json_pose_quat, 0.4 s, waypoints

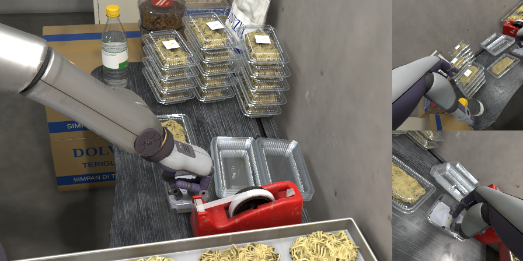R 708 -184 25, -1 -1 -100, 100 5 -1, 0, tips 17 36 136, 23 63 137, 5 33 86, -11 29 75. L 587 207 300, 0 0 -100, -99 13 0, 106, tips 17 12 136, 28 -115 137, 5 -116 138, -18 -116 134. Camera 563 -838 733, 18 75 -63, 98 -18 6
{"right": {"position": [0.708, -0.184, 0.025], "rotation": [0.000, 0.687, 0.726, -0.005], "gripper": 0.000, "thumb": [0.017, 0.036, 0.136], "index": [0.023, 0.063, 0.137], "middle": [0.005, 0.033, 0.086], "ring": [-0.011, 0.029, 0.075]}, "left": {"position": [0.587, 0.207, 0.300], "rotation": [0.000, -0.661, 0.750, 0.000], "gripper": 0.106, "thumb": [0.017, 0.012, 0.136], "index": [0.028, -0.115, 0.137], "middle": [0.005, -0.116, 0.138], "ring": [-0.018, -0.116, 0.134]}}

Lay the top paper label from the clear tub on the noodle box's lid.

{"right": {"position": [0.708, -0.184, 0.028], "thumb": [0.017, 0.038, 0.135], "index": [0.023, 0.062, 0.136], "middle": [0.005, 0.033, 0.085]}, "left": {"position": [0.588, 0.207, 0.300]}}
